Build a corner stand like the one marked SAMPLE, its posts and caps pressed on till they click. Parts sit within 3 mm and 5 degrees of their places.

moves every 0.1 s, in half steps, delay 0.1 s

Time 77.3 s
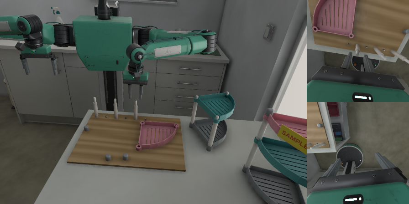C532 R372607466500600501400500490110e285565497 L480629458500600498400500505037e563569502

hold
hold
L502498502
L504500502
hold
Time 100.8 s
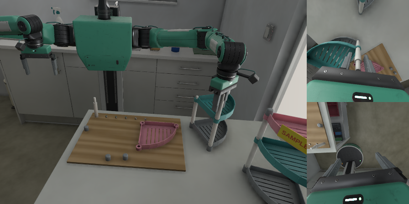C532 R372607466500600501400500490110e285564497 L560607414501600498424500435038e566565507

L430484571500514500500
L425490579500516502500
L423496583500516502500
L423500583502516502500
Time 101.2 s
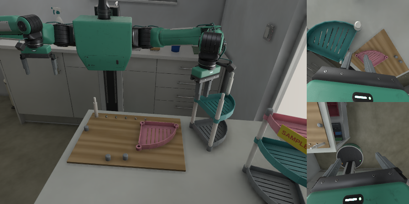C532 R372607466500600501400500490110e285564497 L545605430501600497418500443038e574564518

L421502581502516502500e516500529
L421502577502516500500e512496523
L417504576500516500500e509500517
L413506572500516502500e502500506
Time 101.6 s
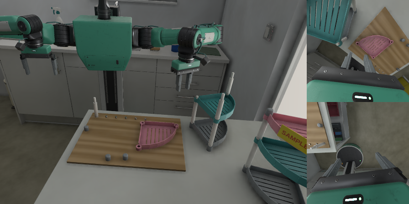C532 R372607466500600501400500490110e285564497 L527606446501600498411500454038e577564525

L410508566502518502500e496494494
L406508558502518502500
L399510551502518502500
L396512541500518500500
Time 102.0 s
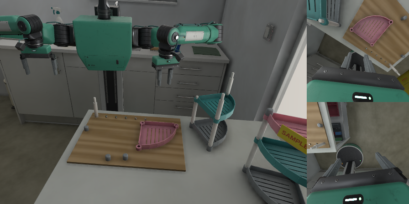C532 R372607466500600501400500490110e285564497 L507608458501600498406500466038e575563522

L394512531500516500500
L393512523500516502500e452482435
L391514515502516502500e443478430
L392516509500516502500
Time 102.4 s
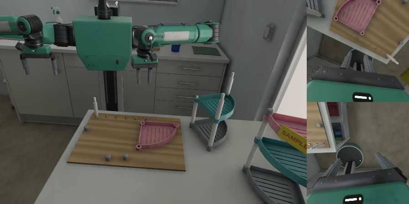C532 R372607466500600501400500490110e285564497 L484611463501600498403500478038e565559508

L392516503500516502500
L394516497500516500500
L393518493500516500500e415494427
L393520491500516502500e411496434
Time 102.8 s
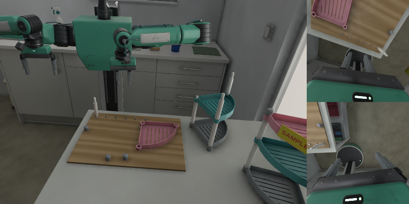C532 R372607466500600501400500490110e285564497 L460616462501600499401501490038e548557491

L395522493500516502500
L399526495498514502500
L406530498498514500500
L418534501498512500500
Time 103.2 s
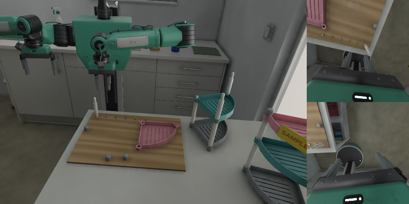C532 R371607466500600501400500490110e285564497 L437622460501600498400501501038e528559479

L450538505500508502500e452518477
L480536505
L498520504
hold
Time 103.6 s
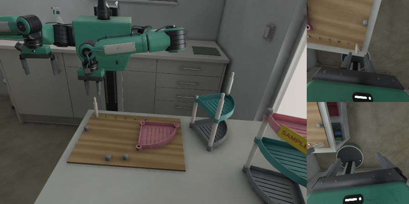C532 R371607466500600501400500490110e285564497 L430629460500600499400500505038e521562475

L502498502
hold
hold
hold
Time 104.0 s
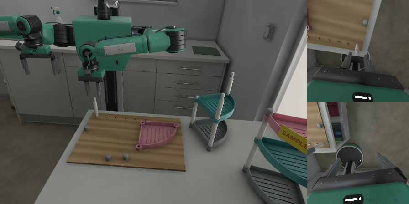C532 R371607466500600501400501490110e285565497 L430629460500600498400500505038e521562475

L506498502
L506498502
hold
hold
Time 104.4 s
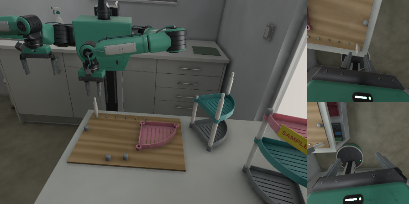C532 R371607466500600501400501490110e285565497 L431629460500600498400500505038e522562475

L502520502
L502542502
L502562502
L502572502
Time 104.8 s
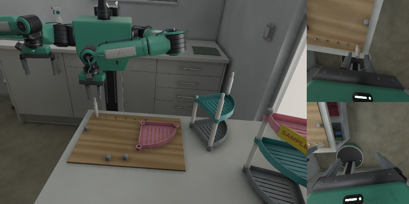C532 R371607466500600501400501490110e285565497 L431635460500600499400500505038e522565475

L502570504e495534492
L502560504
L502542502
L502524502
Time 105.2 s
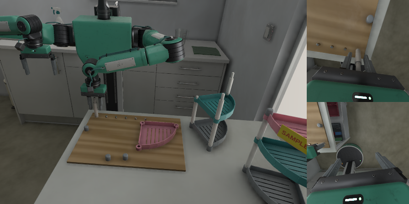C532 R371607466500600501400501490110e285564497 L431650460500600499400500505038e520572473

L502512502
hold
hold
L500496502500500500462
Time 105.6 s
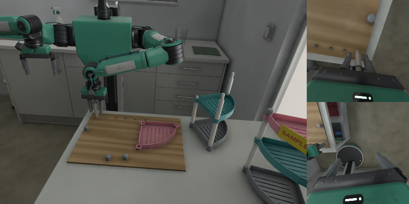C532 R371607466500600501400501490110e285564497 L431652460500600499400500505038e520574473

hold
hold
hold
hold
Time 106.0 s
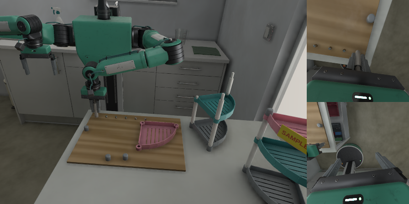C532 R371607466500600501400501490110e285564497 L431652460500600499400500505017e520574473

hold
L502482504
L506462502
L528448500500502500500
L552442497500504500500
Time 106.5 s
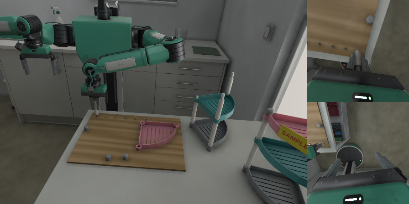C532 R371607466501600501400501490110e285564497 L433645460500600499400500505017e523571474

L572442495500506500500
L586446494500508500500e577472541
L590446494500508500500e577472547
L592450494500508498500e575482549
